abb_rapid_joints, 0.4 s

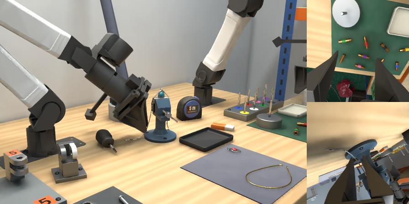R joints 72 -40 164 9 106 36, 155 -73 31, 48 60 -64, -57 77 29, 20. L joints 0 26 73 82 89 -2, 398 297 120, -2 -2 -100, 4 100 -2, 75. Camera 756 -639 335, -68 68 -28, 70 71 2
T_ROB_R: MoveAbsJ [72.2,-40.4,163.8,8.5,105.8,36.1], vmax, fine, tool0;
T_ROB_R: g_MoveTo 19.6;
T_ROB_L: MoveAbsJ [0.3,26.0,73.0,82.2,88.8,-2.3], vmax, fine, tool0;
T_ROB_L: g_MoveTo 75.0;

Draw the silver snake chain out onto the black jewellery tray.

T_ROB_R: MoveAbsJ [72.1,-40.4,163.8,8.5,105.6,35.9], vmax, fine, tool0;
T_ROB_R: g_MoveTo 0.0;
